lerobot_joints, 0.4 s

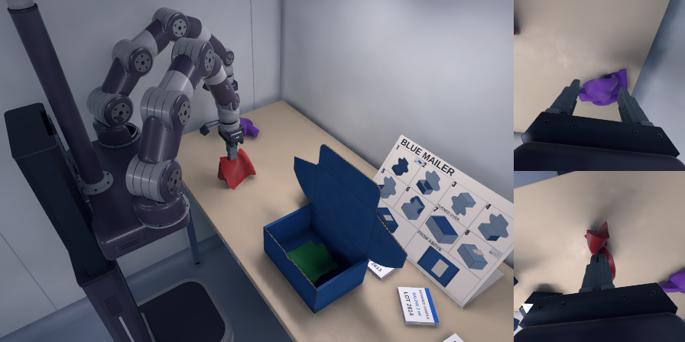R joints -38 37 19 92 0 31 39, 392 68 125, 0 0 -100, 2 100 0, 2. L joints 17 45 13 79 0 43 -17, 514 326 145, -1 0 -100, 1 100 0, 70. Torso joints 805. Base. Camera -64 -870 951, 38 65 -66, 85 -53 -3
{"right_j1.pos": -37.8, "right_j2.pos": 37.5, "right_j3.pos": 19.0, "right_j4.pos": 92.4, "right_j5.pos": -0.2, "right_j6.pos": 31.3, "right_j7.pos": 38.9, "right_grip.pos": 2, "left_j1.pos": 16.6, "left_j2.pos": 44.6, "left_j3.pos": 13.4, "left_j4.pos": 79.3, "left_j5.pos": -0.3, "left_j6.pos": 43.2, "left_j7.pos": -16.9, "left_grip.pos": 74, "t1.pos": 804.5, "forward.pos": 0.0, "left.pos": 0.0, "turn_left.pos": 0.0}

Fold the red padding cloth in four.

{"right_j1.pos": -37.3, "right_j2.pos": 35.0, "right_j3.pos": 18.2, "right_j4.pos": 93.5, "right_j5.pos": -0.5, "right_j6.pos": 33.9, "right_j7.pos": 38.0, "right_grip.pos": 0, "left_j1.pos": 16.6, "left_j2.pos": 44.6, "left_j3.pos": 13.4, "left_j4.pos": 79.2, "left_j5.pos": -0.3, "left_j6.pos": 43.2, "left_j7.pos": -16.9, "left_grip.pos": 74, "t1.pos": 804.5, "forward.pos": 0.0, "left.pos": 0.1, "turn_left.pos": 0.0}
